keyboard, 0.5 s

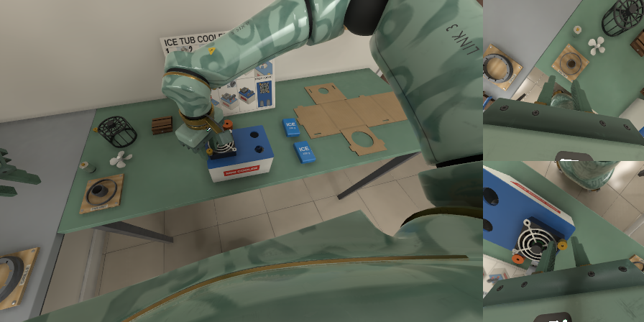R -92 372 260, -1 100 1, -54 1 -84, 31. L -458 310 130, -19 95 24, 77 0 64, 32. Base. Camera 521, 0 85 52, 100 0 0

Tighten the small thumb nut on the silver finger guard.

R> w2 e44 j1 x31
